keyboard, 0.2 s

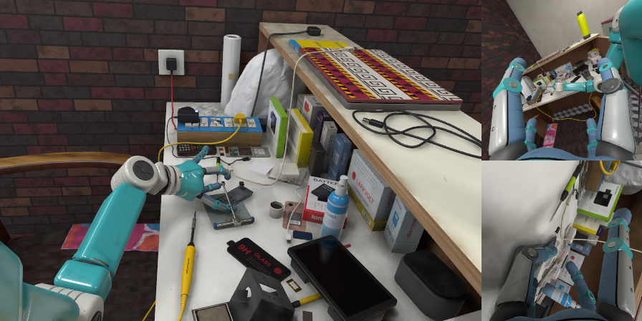R -12 482 721, 75 35 57, 54 -82 -20, 22, tips 0 -18 123, 90 0 114, 0 18 123, -70 0 123. L -568 182 392, 97 7 22, 23 -31 -92, 126, tips 0 73 123, 73 0 123, 0 -73 123, -73 0 123. Camera 528, 3 51 86, 100 -7 0

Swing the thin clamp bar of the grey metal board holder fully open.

R> d1 f1 s1 k1 e1
